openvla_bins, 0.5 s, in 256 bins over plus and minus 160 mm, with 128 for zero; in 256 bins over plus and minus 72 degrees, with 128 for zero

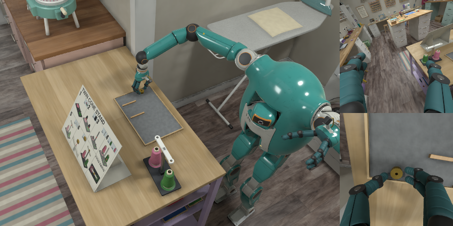R -165 -140 1939, -8 66 75, -72 48 -50, 36, tips 0 -27 145, 12 26 147, -12 27 146. L 434 125 1124, -89 45 2, -25 -53 81, 126, tips 0 75 145, 12 -74 147, -12 -74 147. Base. Camera 2207, 7 -66 -75

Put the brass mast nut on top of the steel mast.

128 133 134 128 128 128 51 128 132 127 128 125 128 128 125 127 128 128 128 128 128 128 255 128 128 128 128 128 128 128 128 128 128 128 128
